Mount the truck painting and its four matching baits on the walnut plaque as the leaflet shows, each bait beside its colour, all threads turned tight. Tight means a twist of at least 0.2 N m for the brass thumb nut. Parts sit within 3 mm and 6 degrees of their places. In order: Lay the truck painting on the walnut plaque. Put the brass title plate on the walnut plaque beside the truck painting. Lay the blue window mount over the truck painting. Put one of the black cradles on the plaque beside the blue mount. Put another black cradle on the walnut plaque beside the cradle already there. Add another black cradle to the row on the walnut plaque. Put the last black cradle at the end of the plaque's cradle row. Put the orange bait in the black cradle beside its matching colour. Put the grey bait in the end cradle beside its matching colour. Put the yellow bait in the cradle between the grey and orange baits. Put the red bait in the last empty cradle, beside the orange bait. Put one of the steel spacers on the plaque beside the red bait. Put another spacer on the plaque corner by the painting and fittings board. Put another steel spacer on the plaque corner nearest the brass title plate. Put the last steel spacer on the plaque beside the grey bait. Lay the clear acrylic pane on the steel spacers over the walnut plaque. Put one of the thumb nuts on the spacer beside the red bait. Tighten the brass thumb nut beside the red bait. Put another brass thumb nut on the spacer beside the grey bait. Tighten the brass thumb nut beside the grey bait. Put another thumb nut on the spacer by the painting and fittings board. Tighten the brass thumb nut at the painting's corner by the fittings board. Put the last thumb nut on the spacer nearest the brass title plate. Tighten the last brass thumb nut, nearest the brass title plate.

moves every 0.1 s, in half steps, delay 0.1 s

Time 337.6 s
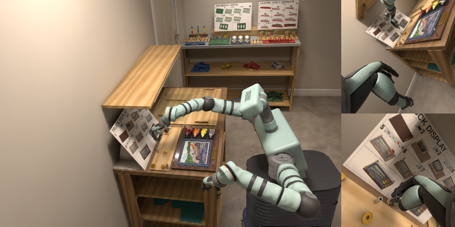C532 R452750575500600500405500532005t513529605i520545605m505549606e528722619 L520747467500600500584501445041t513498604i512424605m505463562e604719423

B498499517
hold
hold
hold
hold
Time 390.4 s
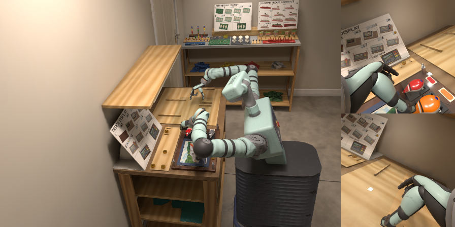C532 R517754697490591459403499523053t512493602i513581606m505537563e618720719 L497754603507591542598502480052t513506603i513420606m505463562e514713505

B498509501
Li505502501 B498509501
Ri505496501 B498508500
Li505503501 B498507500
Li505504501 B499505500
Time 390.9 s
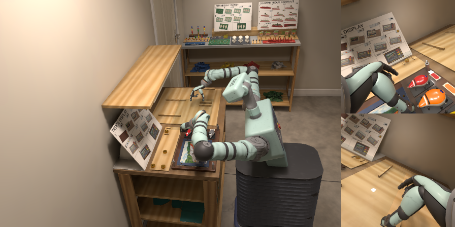C532 R517754692490591459403499522053t512493602i513580606m505537563e618720714 L497754598507591542598502480053t512506603i513419605m505463562e514713500

B499504500
Ri505496501 Li505504501 B499504500
hold
hold
Ri505495501 Li505504501 B500501500
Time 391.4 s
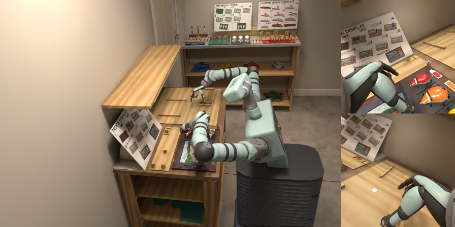C532 R517754690490591459403499522053t512493602i513580606m505537563e618720713 L497754596507591542598502480052t512506603i513420606m505463562e514713499

Li504505501 B499502500
B499502500
Li504505502 B499504500
B499505500
B499506500
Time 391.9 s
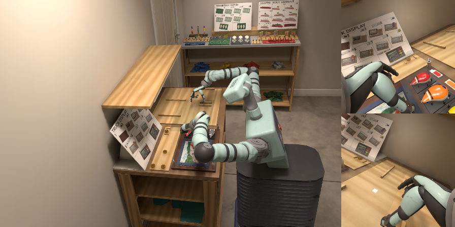C532 R517754689490591459403499522052t512493602i513579606m505537563e619720711 L497754595507591542598502480052t512506603i513420606m505463562e514713497

Li505505501 B498507500
Ri504495502 B498508500
Li505503501 B498508501
B498509501
Ri505495501 Li505502501 B497510500
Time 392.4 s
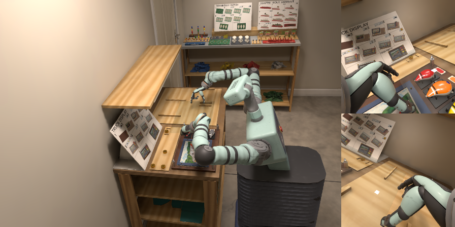C532 R517754684490591459403499522053t512493602i513579606m505537563e618720706 L497754590507591542598502480052t513507603i513420606m505463562e515713492

Ri505496501 B497510500
Li505502500 B498510500
Ri505498500 B498510500
Li506501500 B498509500
Ri505498500 B498509500
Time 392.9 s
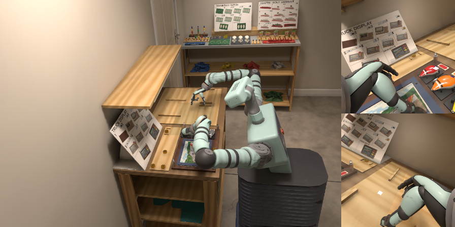C532 R517754678490591459403499522053t512493602i513580606m505537563e619720701 L497754584507591542598502480052t512506603i513420605m505463562e515713486

B497509500
Ri505498501 Li505503501 B497508500
Ri505497501 B498508501
Li505504501 B499507501
Ri505496501 B499505500
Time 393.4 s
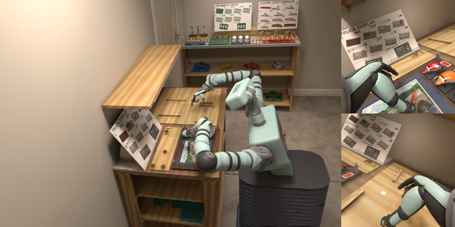C532 R518754674490591459402499522053t512493602i513580605m505537563e619720696 L497754579507591542598502481052t512506603i513419605m505463562e515713482

Li505505502 B499504500
Ri505496502 B499503500
Ri505495502 B499502500
Li505505501
Ri505495501 B500501500
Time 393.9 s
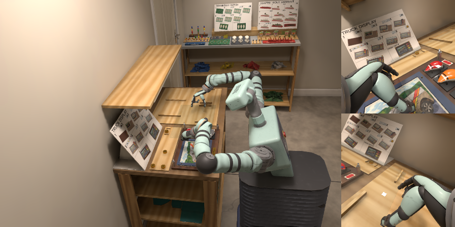C532 R518754672490591459402499522052t512493602i513580606m505537563e619720695 L498754578506591542598502481052t512506603i513420606m505463562e515713480

Ri505496501 Li505504501 B500502500
Ri505497501 Li505503501 B500503500
B499504500
Ri505497501 Li505503501 B498505500
Ri505497501 B498506500
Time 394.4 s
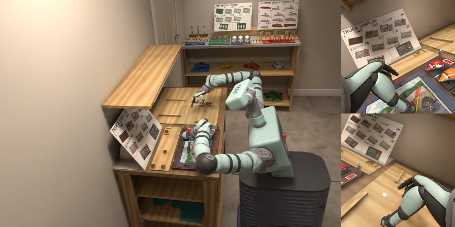C532 R518754670490591459402499522053t512493602i513580606m505537563e619720693 L497754576507591542598502481052t513506603i513420606m505463562e515713478

Ri505498501 Li505503501 B498507500
B498508500
Li505502501 B498509500
Ri506498500 B498509500
Ri506499500 B498509500
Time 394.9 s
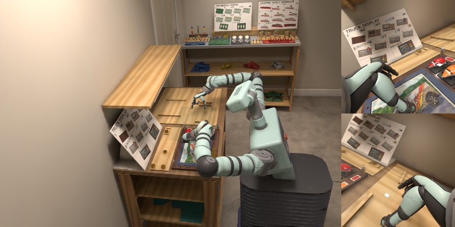C532 R518754666490591459402499522053t512493602i513581606m505537563e619720688 L498754571507591542598502481053t513506603i513419606m505463562e515713473

B498510501
Rt505500500 Li506502500 B497510501
B497510500
Ri505498501 B498510500
Ri505497501 Li505502501 B498509500
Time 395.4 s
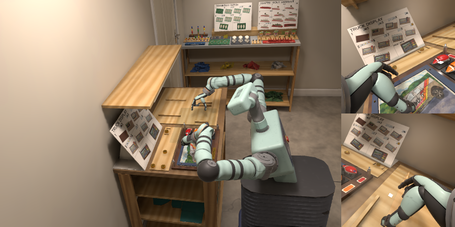C532 R518754660490591459402499522053t512493602i513582605m505537563e619720682 L498754566506591542598502481052t512506603i513419605m505463562e516713468

Lt505499500 B498509500
Ri505496501 Li505503501 B498508500
Li505504501 B498507500
Ri505496501 B498507500
Li505504501 B499506500
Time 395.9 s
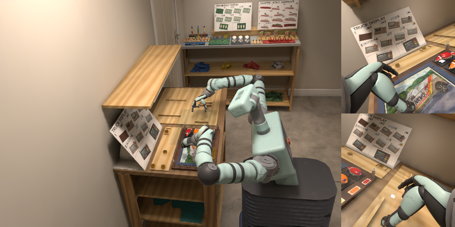C532 R518754655490591459402499522053t512493602i513580605m505537563e619720678 L498754561506591542598502481052t512505603i513420605m505463562e516713463

Ri505496501 B499504500
Li505504501 B499503500
Ri505495502 Li505505502
hold
B500501501
